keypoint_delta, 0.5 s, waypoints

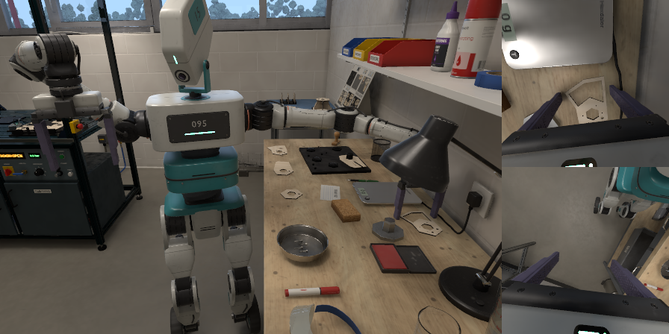R -412 285 686, 0 100 0, 97 0 23, 128. L 558 591 892, 0 100 0, 100 0 3, 118. Base. Camera 592, -1 41 91, 100 2 0

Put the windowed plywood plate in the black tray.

R499500500 L500500500470500499532500499 B500500500
